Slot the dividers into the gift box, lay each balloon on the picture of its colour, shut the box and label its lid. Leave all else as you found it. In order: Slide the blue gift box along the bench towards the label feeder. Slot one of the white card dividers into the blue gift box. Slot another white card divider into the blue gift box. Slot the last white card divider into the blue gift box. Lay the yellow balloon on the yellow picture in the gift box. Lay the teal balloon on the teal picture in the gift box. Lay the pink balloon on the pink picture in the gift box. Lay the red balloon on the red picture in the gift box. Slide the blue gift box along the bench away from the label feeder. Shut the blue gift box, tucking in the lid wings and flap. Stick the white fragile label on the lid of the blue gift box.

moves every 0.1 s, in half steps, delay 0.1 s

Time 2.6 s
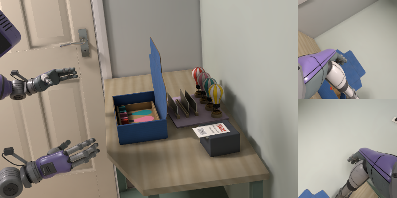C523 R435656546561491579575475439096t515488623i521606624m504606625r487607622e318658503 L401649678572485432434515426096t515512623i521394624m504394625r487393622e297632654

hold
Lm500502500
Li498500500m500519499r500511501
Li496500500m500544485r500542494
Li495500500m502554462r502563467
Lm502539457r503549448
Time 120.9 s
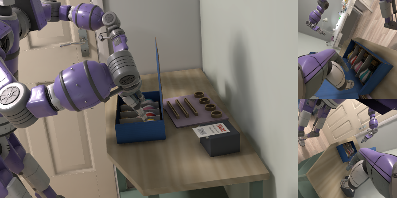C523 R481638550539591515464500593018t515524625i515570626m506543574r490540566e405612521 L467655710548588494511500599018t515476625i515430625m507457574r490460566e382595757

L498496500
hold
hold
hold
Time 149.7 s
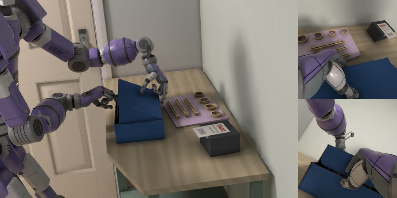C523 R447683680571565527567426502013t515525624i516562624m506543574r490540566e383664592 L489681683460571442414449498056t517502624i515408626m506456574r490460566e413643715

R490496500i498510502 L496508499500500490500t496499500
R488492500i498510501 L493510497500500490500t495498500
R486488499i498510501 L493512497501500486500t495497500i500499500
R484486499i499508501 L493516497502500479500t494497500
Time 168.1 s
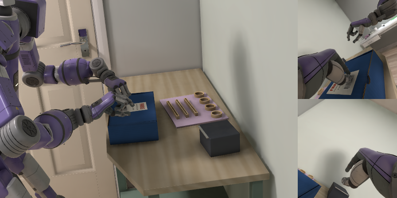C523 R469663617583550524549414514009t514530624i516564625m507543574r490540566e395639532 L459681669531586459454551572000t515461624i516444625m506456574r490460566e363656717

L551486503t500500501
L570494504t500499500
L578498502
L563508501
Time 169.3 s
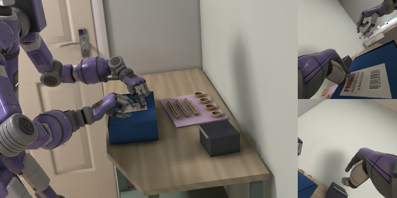C523 R469663615583551525548414515009t514530624i516564625m507543574r490540566e395638531 L478682669531586459454551572000t515459623i516444625m506456574r490460566e382657716

L500474500t500503501
L500484500t500499500
hold
hold
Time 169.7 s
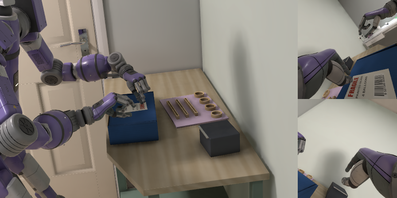C523 R469663615583550525548414515009t514530624i516564625m507543574r490540566e395638531 L478678670531586459454551572000t515464625i516444625m506456574r490460566e382656717

hold
L498500500
R498500500
R496500499
hold
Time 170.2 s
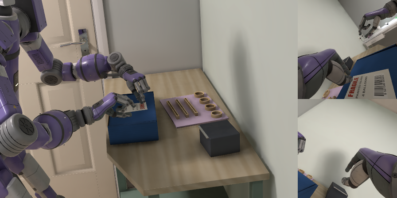C523 R469663615583550525548414515009t514530624i516564625m507543574r490540566e395638530 L478678670531586459454551572000t515463625i516444625m506456574r490460566e382656717

hold
hold
L497492505t500505500i499495500
L494482509t500511500i499489500
L485466519t500515500i499484500
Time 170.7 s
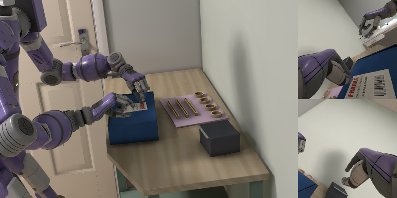C523 R469663614583550525548414515009t514530624i516564625m507543574r490540566e395638530 L478677670531586459454551572000t515464625i516443625m506456574r490460566e382656717

L477452529t500513500i499486500
L467444542
L458444552i500497500e464480535
L450446560
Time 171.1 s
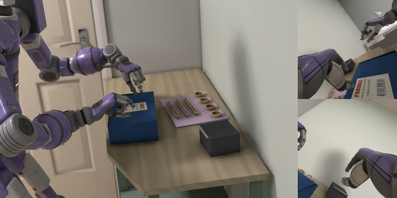C523 R469663614583550525548414515009t514530624i516564625m507543574r490540566e395638530 L473668676531586459454551572023t515479625i515426625m506456574r490460566e378653723

L446448562t500501500
L443450567
L445450567
L450456562
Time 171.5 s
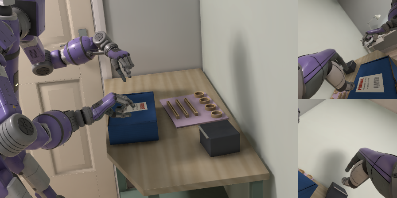C523 R469663614583550525548414515009t514530624i516564625m507543574r490540566e395637530 L462657689532586459454551572025t515480625i515426625m506456574r490460566e368648730

L457460554
L468472538
L480482524
L492492512
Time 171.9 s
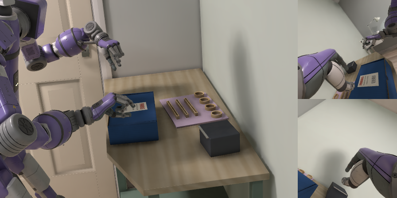C523 R469663614583550525548414515009t514530624i516564625m507543574r490540566e395637530 L453649700532586459454551572025t515481625i515426625m506456574r490460566e361644734

hold
hold
L500500500
hold
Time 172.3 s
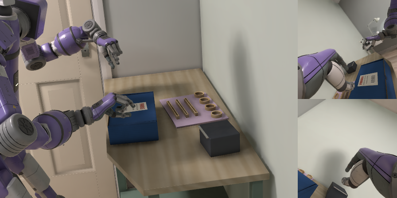C523 R469663614583550525548414515009t514530624i516564625m507543574r490540566e395637530 L452648701531586459454551572025t515481625i515426625m506456574r490460566e360643734

hold
hold
hold
hold
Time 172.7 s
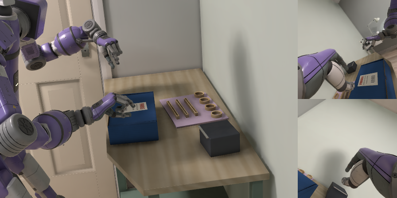C523 R469663614583550525548414515009t514530624i516564625m507543574r490540566e395638530 L452648701531586459454551572025t515481625i515426625m506456574r490460566e360643734

hold
hold
hold
hold
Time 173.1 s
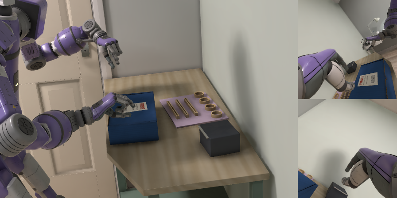C523 R469663614583550525548414515009t514530624i516564625m507543574r490540566e395638530 L452648701531586459454551572025t515481625i515426625m506456574r490460566e360643734

done
